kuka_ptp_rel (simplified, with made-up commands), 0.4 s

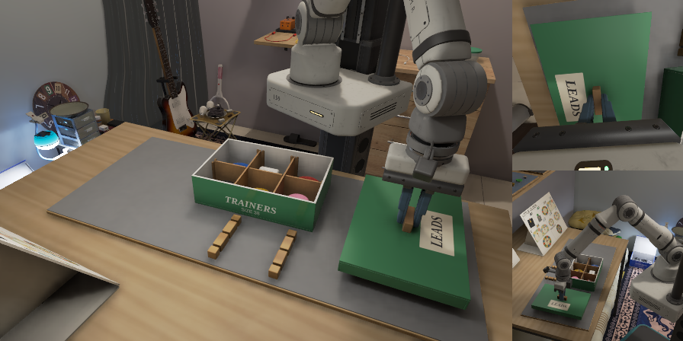R joints -58 44 93 0 43 32, 370 495 70, 0 0 -100, 44 -90 0, 13. Torso joints 484. Camera 858 672 456, -54 -64 -54, -76 65 -1

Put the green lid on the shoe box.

PTP_REL {A1 4.18, A2 -9.56, A3 5.79, A4 -0.05, A5 3.63, A6 -21.87}
GRIP(0.0)
